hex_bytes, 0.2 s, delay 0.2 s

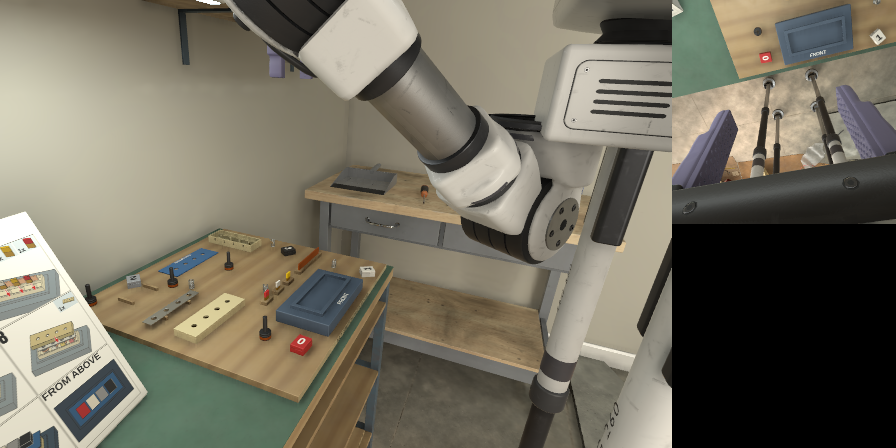R -65 -7 626, 0 100 0, 39 0 92, 80. Base. Camera 450, 2 36 93, 100 -5 0

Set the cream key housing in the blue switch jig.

98693094F8008008005D1800800800
